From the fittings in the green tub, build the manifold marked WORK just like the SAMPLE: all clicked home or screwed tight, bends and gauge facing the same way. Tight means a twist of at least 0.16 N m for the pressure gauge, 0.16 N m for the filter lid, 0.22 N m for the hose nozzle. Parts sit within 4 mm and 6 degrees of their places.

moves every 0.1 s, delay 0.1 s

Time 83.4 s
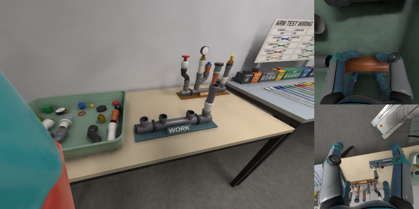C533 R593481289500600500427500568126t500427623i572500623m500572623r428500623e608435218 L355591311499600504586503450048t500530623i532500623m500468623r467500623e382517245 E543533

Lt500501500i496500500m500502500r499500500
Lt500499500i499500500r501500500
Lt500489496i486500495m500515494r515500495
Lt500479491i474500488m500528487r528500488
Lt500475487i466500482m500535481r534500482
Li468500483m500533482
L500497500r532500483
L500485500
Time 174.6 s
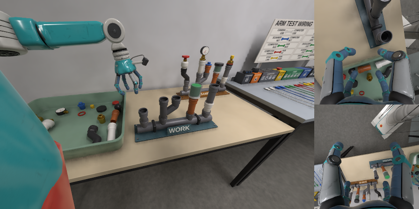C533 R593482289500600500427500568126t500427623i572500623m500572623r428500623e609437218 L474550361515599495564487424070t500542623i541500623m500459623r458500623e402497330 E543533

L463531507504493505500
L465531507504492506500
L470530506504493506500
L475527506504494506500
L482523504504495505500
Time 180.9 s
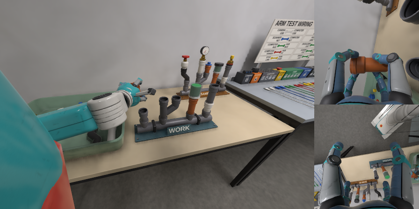C533 R593482289500600500427500568126t500427623i572500623m500572623r428500623e609437218 L487544353506517598586549486047t500526622i532500622m500466622r473500622e414544282 E543533

L548478494509488503500e571519506
L549479495508487504500
L550480495506486507500
L548483496504486509500
L543488497502486510500
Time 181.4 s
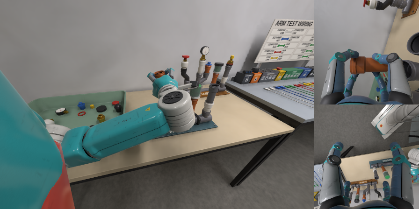C533 R593482289500600500427500568126t500427623i572500623m500572623r428500623e609437218 L511534350484505599581557511047t500526622i532500622m500466622r473500622e446549284 E543533

L536492498500486510500
L525498499499488509500
L514504499499491508500e529491494
L506504500499495505500e516496492
L502501499499498502500
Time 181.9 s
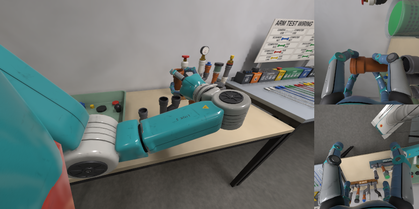C533 R593482289500600500427500568126t500427623i572500623m500572623r428500623e609437218 L525533349462500593566570527047t500526622i532500622m500466622r473500622e474543285 E543533

hold
hold
L499499500
L499501500
L500503500501500501500
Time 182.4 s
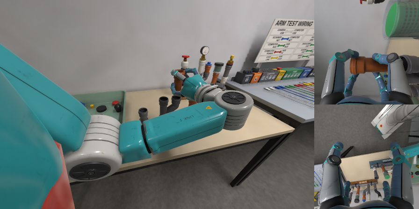C533 R593482289500600500427500568126t500427623i572500623m500572623r428500623e609437218 L525534350462500592565571527047t500526622i532500622m500466622r473500622e476543284 E543533

L500503500
L500503500
L500504500
L500504499
L500503499
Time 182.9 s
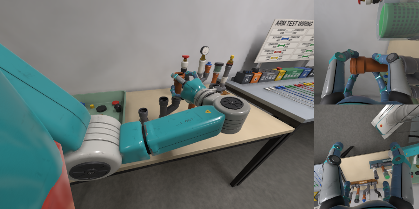C533 R593482289500600500427500568126t500427623i572500623m500572623r428500623e609437218 L525537350462499592565571528047t500526622i532500622m500466622r473500622e476543284 E543533

L500503499
L499504500
L499504500
L499503500
L500503499
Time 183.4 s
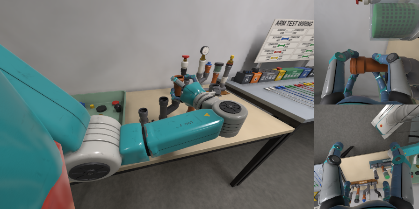C533 R593482289500600500427500568126t500427623i572500623m500572623r428500623e609437218 L525540350462499592565571528047t500526622i532500622m500466622r473500622e475543283 E543533

L500504499i467500485m500534484r532500483
L499503499
L499503499
L499504500
L500504500
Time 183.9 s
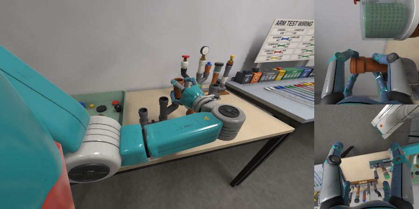C533 R593482289500600500427500568126t500427623i572500623m500572623r428500623e609437218 L525542350462499592565571528047t500526622i532500622m500466622r473500622e475543283 E543533

L500503499
L500503499
L499504499
L499504499
L500503499
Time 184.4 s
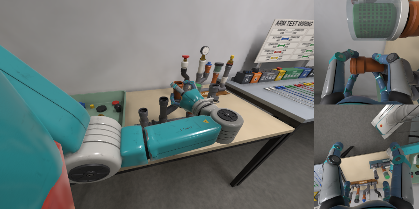C533 R593482289500600500427500568126t500427623i572500623m500572623r428500623e609437218 L525545350462499592565571528047t500526622i532500622m500466622r473500622e476543283 E543533

L500501500
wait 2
Lt500483492i474500490m500526489r525500488
Lt500494498i491500498m500510498r509500497
Lt500501500i501500500m500499500r499500500
Lt500502500i502500500m500498500r498500500
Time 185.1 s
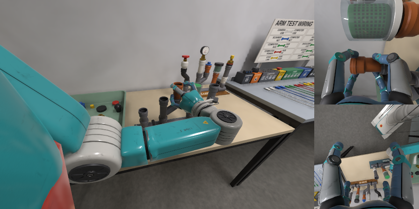C533 R593482289500600500427500568126t500427623i572500623m500572623r428500623e609437218 L526547350462499592565571528048t500527622i533500623m500466622r472500622e476543283 E543533

Lt500503500i502500500m500498500r498500500
Lt500503500i503500500m500497500r497500500
Lt500512500i510500500m500490500r487500500
Lt500512500i511500500m500489500r486500500
Lt500508500i506500500m500494500r488500500
Li499500500m500501500r494500500
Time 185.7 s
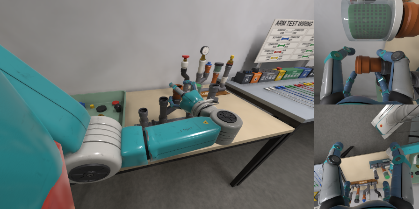C533 R593482289500600500427500568126t500427623i572500623m500572623r428500623e609437218 L526546350462499592565571528074t500541622i545500623m500454623r458500623e476543283 E543533

L499498499t500501500m500504500r499500500
L499494498t500500501
L499490498t500500501r500500501
hold
L500496499r501500500
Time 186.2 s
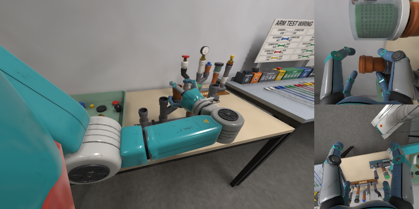C533 R593482289500600500427500568126t500427623i572500623m500572623r428500623e609437218 L526544349462499592565571528070t500542623i542500623m500458623r457500623e476543283 E543533

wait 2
L499498500t500496500i496500500m500504500r504500500
Lt500488500i488500500m500512500r512500500
Lt500488500i488500500r512500500
L499499500t500488500i488500500m500512500r512500500
L499500500t500494500i495500500m500505500r505500500
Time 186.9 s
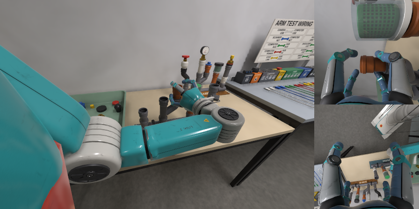C533 R593482289500600500427500568126t500427623i572500623m500572623r428500623e609437218 L526544349462499592565571528052t500532623i534500623m500466623r467500623e476543283 E543533

L500502500t500499500i495500500m500504500r500500499
L500502500t500497499i499500500m500501500r503500499
L499503499t500485494i480500492m500519493r521500492
L499503500t500474487i465500480m500535481r536500481
Lt500469482i459500472m500540473r542500473
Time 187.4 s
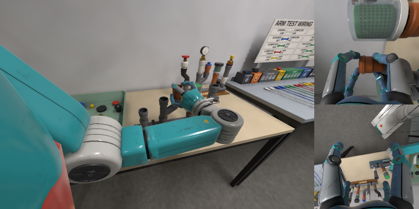C533 R593482289500600500427500568126t500427623i572500623m500572623r428500623e609437219 L526545350462499592565571528041t500526623i528500623m500472623r471500623e476543283 E543533

L499502499t500472483i464500477m500535477r539500475
L499500499t500474485i469500481m500531481r536500479
L500500499t500475487i472500484m500528484r534500482
L500499499t500476488i473500485m500526485r532500483
hold
